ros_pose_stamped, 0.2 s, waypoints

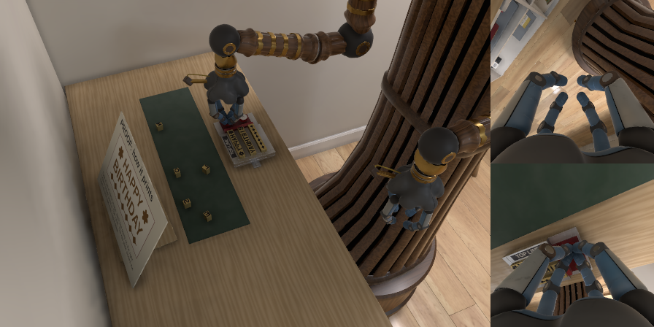R 462 -264 862, 0 0 -100, -95 -32 0, 4, tips 0 -11 180, 14 0 180, 2 13 180, -12 1 180. L 176 241 835, 0 0 -100, -1 -100 0, 34, tips 0 27 179, 27 0 179, 0 -27 178, -27 0 179. Base. Camera 826 638 1844, -27 -57 -78, -91 42 0
right_pose: {position: {x: 0.4618, y: -0.2639, z: 0.8615}, orientation: {x: -0.813, y: 0.582, z: -0.001, w: 0.001}}
right_gripper: {position: 0.0043}
right_thumb: {thumb_x: 0.0000, thumb_y: -0.0111, thumb_z: 0.1799}
right_index: {index_x: 0.0140, index_y: -0.0003, index_z: 0.1800}
right_middle: {middle_x: 0.0023, middle_y: 0.0128, middle_z: 0.1802}
right_ring: {ring_x: -0.0117, ring_y: 0.0012, ring_z: 0.1800}
left_pose: {position: {x: 0.1757, y: 0.2406, z: 0.8347}, orientation: {x: 1.000, y: -0.004, z: 0.001, w: 0.001}}
left_gripper: {position: 0.0339}
left_thumb: {thumb_x: 0.0000, thumb_y: 0.0269, thumb_z: 0.1788}
left_index: {index_x: 0.0265, index_y: 0.0000, index_z: 0.1786}
left_middle: {middle_x: 0.0000, middle_y: -0.0266, middle_z: 0.1785}
left_ring: {ring_x: -0.0271, ring_y: 0.0001, ring_z: 0.1793}
base: {forward: 0.0000, left: 0.0000, turn_left: 0.000}

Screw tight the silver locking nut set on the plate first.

right_pose: {position: {x: 0.4609, y: -0.2657, z: 0.8615}, orientation: {x: -0.761, y: 0.649, z: -0.002, w: 0.000}}
right_gripper: {position: 0.0000}
right_thumb: {thumb_x: 0.0000, thumb_y: 0.0058, thumb_z: 0.1669}
right_index: {index_x: -0.0139, index_y: -0.0003, index_z: 0.1600}
right_middle: {middle_x: 0.0003, middle_y: -0.0132, middle_z: 0.1602}
right_ring: {ring_x: 0.0134, ring_y: 0.0002, ring_z: 0.1600}
left_pose: {position: {x: 0.1762, y: 0.2402, z: 0.8346}, orientation: {x: 1.000, y: 0.000, z: 0.000, w: 0.000}}
left_gripper: {position: 0.0345}
left_thumb: {thumb_x: 0.0000, thumb_y: 0.0271, thumb_z: 0.1786}
left_index: {index_x: 0.0277, index_y: 0.0000, index_z: 0.1788}
left_middle: {middle_x: 0.0000, middle_y: -0.0273, middle_z: 0.1788}
left_ring: {ring_x: -0.0274, ring_y: 0.0000, ring_z: 0.1788}
base: {forward: -0.0002, left: -0.0006, turn_left: 0.000}
